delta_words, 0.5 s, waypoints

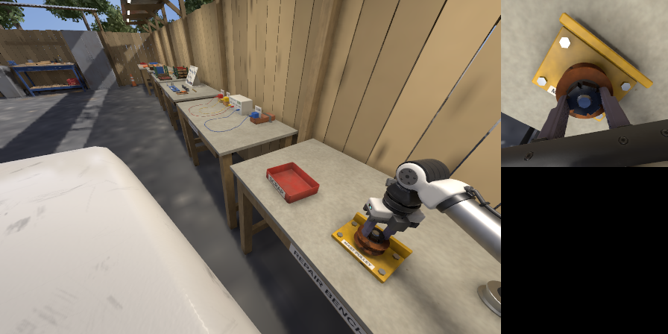R 373 452 286, 0 100 0, 98 0 -19, 44. Base. Camera 538, 0 59 81, 100 0 0

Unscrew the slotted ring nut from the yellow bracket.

R away 1 tipnear 1 ccw 6 open 12 B500500500
